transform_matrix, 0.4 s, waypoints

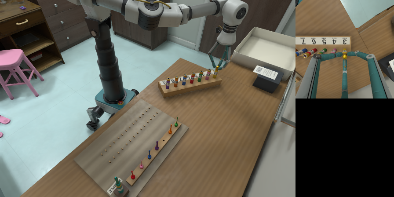R 707 76 124, 3 -1 -100, 97 24 2, 19, tips 0 -15 199, 14 8 199, -14 8 199. Base. Camera 724 -790 724, -31 60 -74, 89 45 -1
matrix: -0.238 0.971 0.026 0.707 0.971 0.238 -0.007 0.076 -0.013 0.023 -1.000 0.124; gripper: 0.019; thumb: 0.000 -0.015 0.199; index: 0.014 0.008 0.199; middle: -0.014 0.008 0.199
base: 0.000 0.000 0.000

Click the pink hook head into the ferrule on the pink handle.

matrix: -0.238 0.971 0.026 0.707 0.971 0.238 -0.007 0.076 -0.013 0.023 -1.000 0.138; gripper: 0.024; thumb: 0.000 -0.019 0.200; middle: -0.016 0.009 0.200
